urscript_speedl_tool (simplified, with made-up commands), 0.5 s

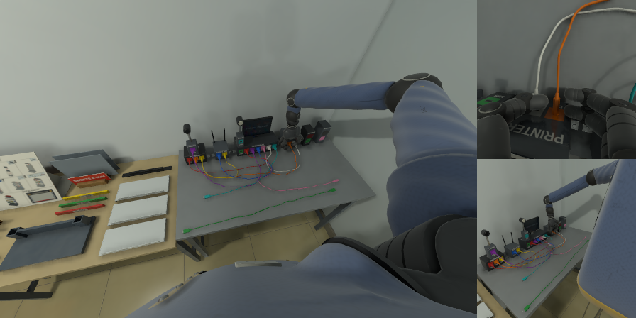R 354 787 762, 20 98 2, -96 19 -22, 26, tips 0 -25 158, 15 22 160, -15 24 160. Base. Head -12 50. Camera 1616, 0 77 64, 100 0 0

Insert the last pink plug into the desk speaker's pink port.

speedl(in_tool([0.129, -0.033, -0.059, -0.19, 0.01, 0.14]), a=5)
rq_move(218)
set_thumb([0.000, 0.006, 0.000])
set_index([0.000, 0.000, 0.000])
set_middle([0.000, -0.008, 0.000])
set_base([0.000, 0.000, 0.000])
set_head([0.00, 0.00])
